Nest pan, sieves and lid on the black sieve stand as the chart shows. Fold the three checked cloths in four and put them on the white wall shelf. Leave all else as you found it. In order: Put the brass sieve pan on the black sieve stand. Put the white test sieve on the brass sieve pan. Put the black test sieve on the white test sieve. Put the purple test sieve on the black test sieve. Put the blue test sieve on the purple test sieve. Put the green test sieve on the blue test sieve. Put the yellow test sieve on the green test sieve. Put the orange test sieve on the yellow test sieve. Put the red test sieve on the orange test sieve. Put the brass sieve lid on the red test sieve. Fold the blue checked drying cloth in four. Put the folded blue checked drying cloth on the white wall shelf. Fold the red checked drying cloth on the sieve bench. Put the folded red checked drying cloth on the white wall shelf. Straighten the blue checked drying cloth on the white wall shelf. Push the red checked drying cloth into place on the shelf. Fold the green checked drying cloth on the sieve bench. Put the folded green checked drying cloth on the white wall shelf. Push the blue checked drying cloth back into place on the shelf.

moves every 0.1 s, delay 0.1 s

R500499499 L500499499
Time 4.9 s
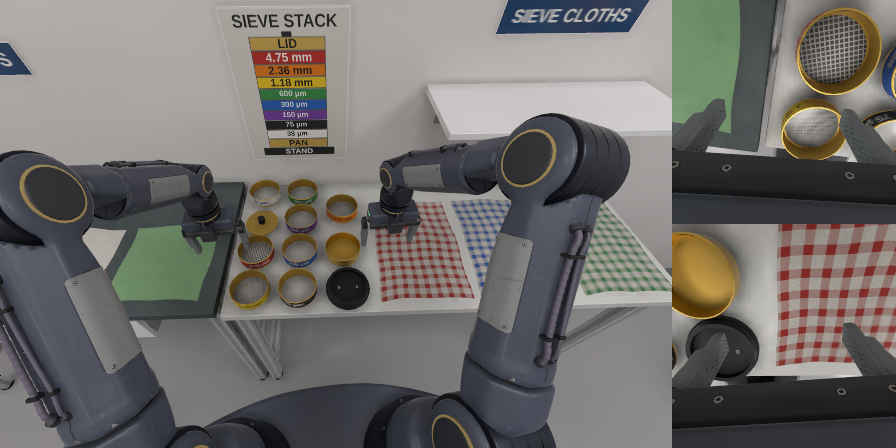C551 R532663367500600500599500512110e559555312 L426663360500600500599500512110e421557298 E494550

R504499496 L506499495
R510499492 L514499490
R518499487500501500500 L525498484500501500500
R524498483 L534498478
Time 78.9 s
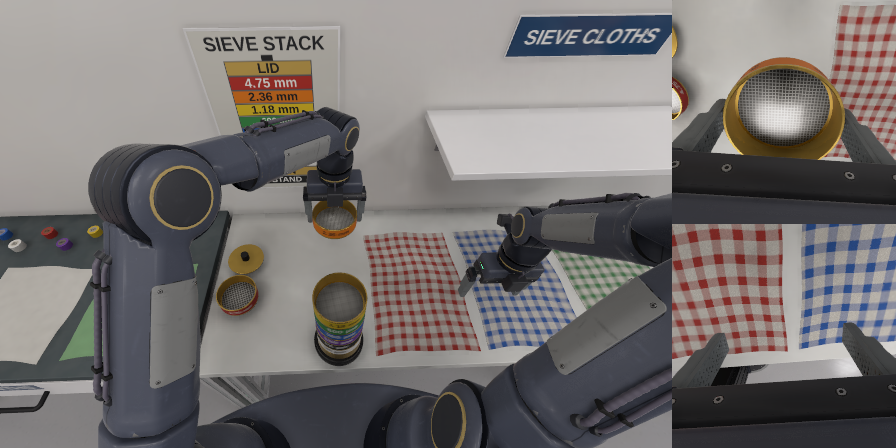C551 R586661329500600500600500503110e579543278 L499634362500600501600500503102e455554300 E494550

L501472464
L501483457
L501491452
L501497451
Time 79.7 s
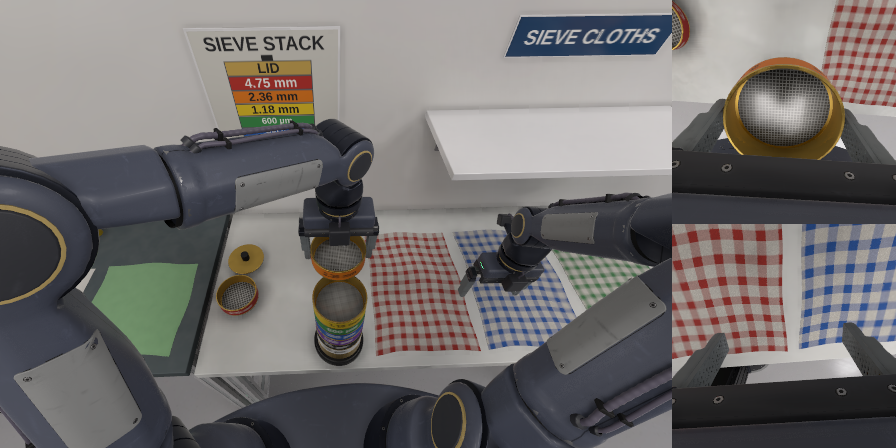C551 R586661329500600500600500503110e579543278 L500622326500600501600500503102e445539276 E494550

L500510468
L500513486
L500509496
hold
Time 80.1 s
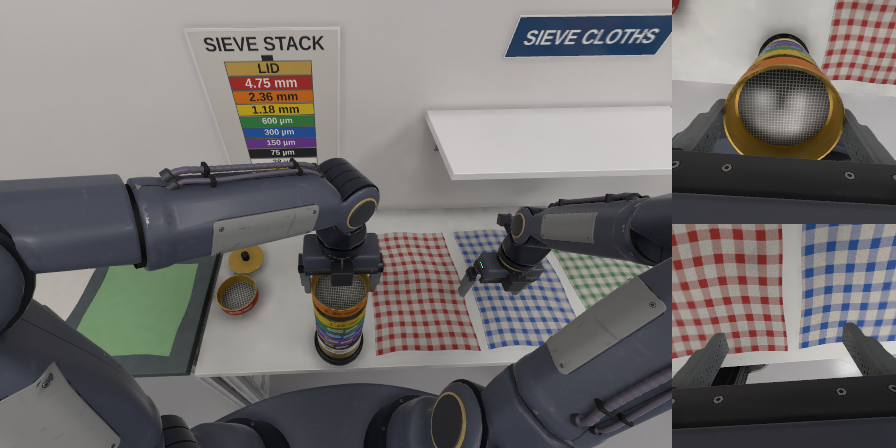C551 R586661329500600500600500503110e579543278 L501626312500600500600500503102e443537270 E494550

L499500498
hold
L499499499
L499500499
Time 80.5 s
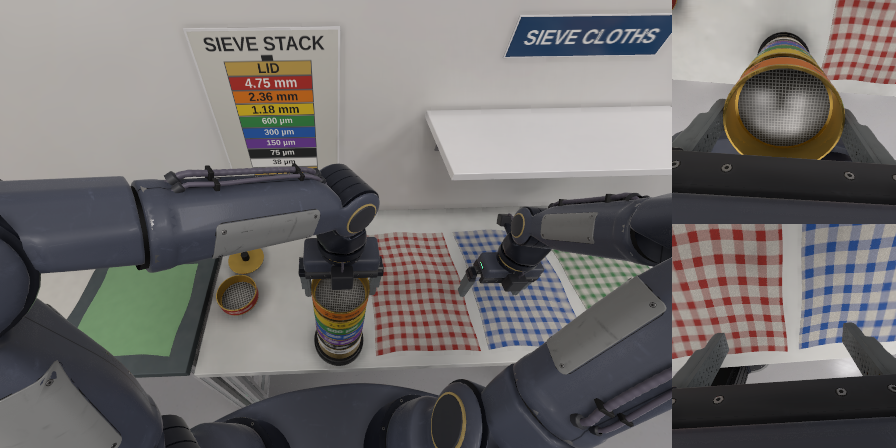C551 R586661329500600500600500503110e579543278 L501627312500600500600500503102e443537270 E494550

L499502499
L499504499
L499505499
L499506499
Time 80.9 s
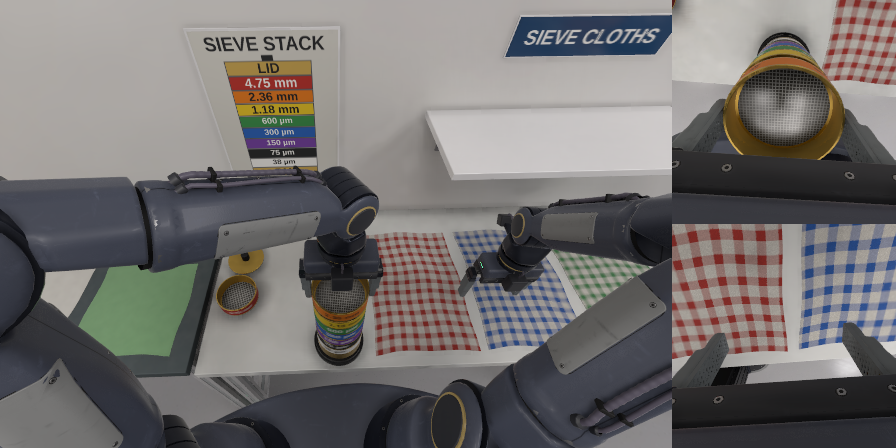C551 R586661329500600500600500503110e579543278 L501628312500600500600500503102e443537270 E494550

L499506499
L499504499
L499502499
L499503499
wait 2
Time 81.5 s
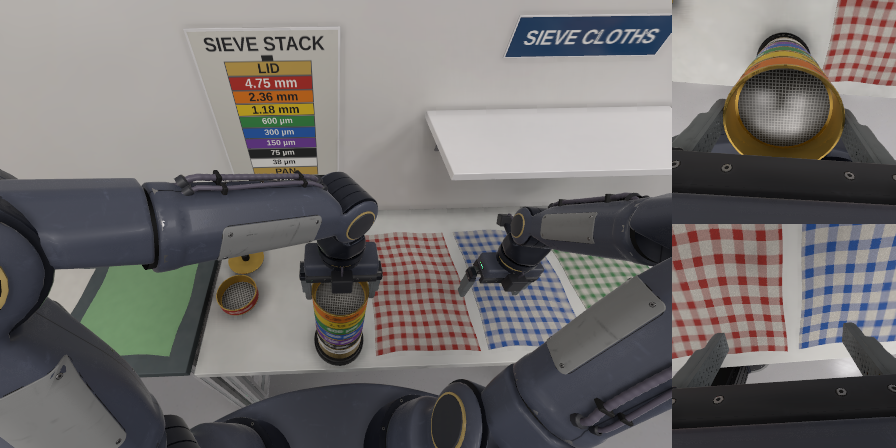C551 R586661329500600500600500503110e579543278 L501630312500600500600500503102e444538272 E494550

L499503499500500500510
hold
hold
hold
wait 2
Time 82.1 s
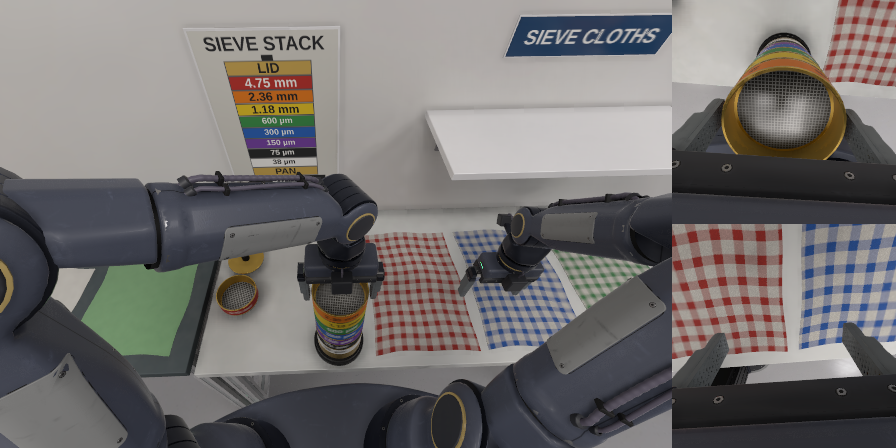C551 R586661329500600500600500503110e579543278 L501631312500600500600500503110e444538272 E494550

hold
L499488499
L497477500
L487472503
L475474508
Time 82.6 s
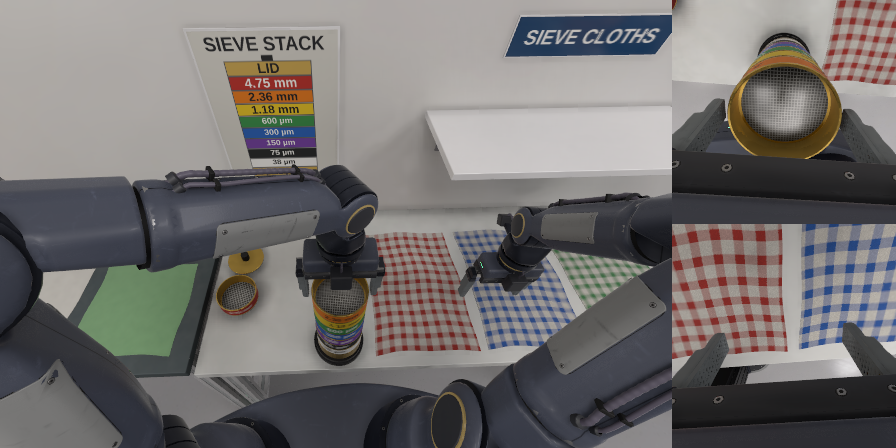C551 R586661329500600500600500503110e579543278 L501626312500600500600500503110e442537270 E494550

L464484512
L457494515
L455499515
L455500515
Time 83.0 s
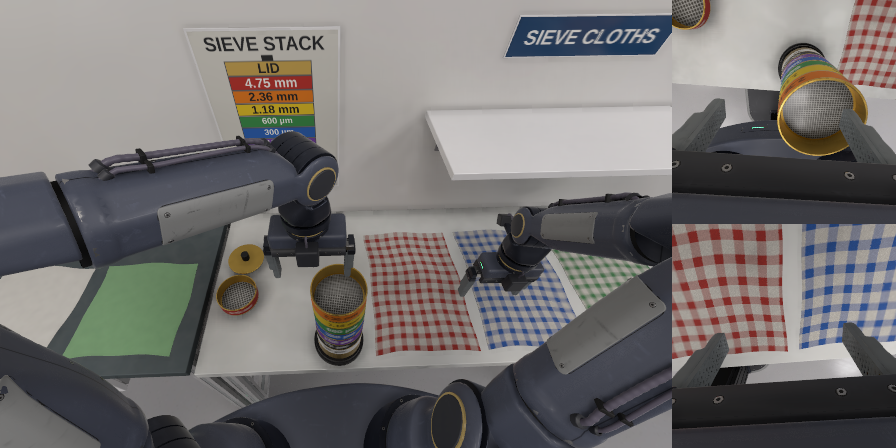C551 R586661329500600500600500503110e579543278 L486619318500600500600500503110e434537265 E494550

L454502516
L455507516
L461518515
L467529512
